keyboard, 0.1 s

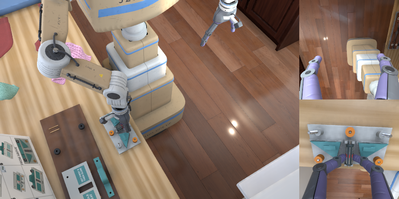R -118 1030 476, -1 100 0, -50 0 87, 12, tips 0 -14 145, 0 14 146. L 264 807 760, 0 100 0, -87 0 -50, 126, tips 0 75 146, 0 -74 147. Base. Camera 1778, -1 86 50, 100 1 0

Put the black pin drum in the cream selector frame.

R> f1 x12
